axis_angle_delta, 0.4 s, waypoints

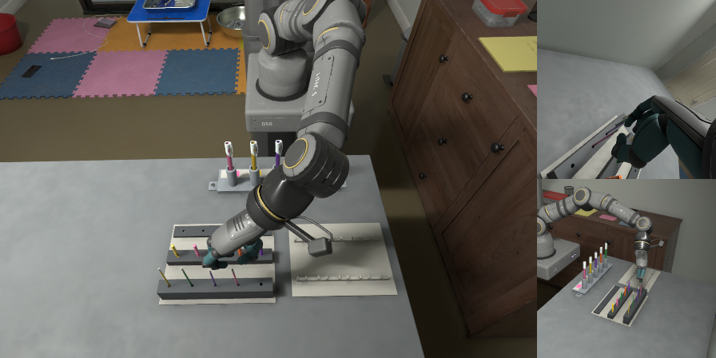R 626 -94 120, 3 -10 -99, 27 -96 11, 7, tips 15 25 90, 15 53 92, 5 36 62. Base. Camera 839 -30 602, -62 -1 -79, 0 100 -2

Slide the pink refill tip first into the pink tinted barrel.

position: 0.6 -0.3 -1.8; gripper: 0.6; thumb: 0.0 0.0 0.0; index: 0.0 0.0 0.0; middle: 0.0 0.0 0.0
base: 0.0 0.0 0.0
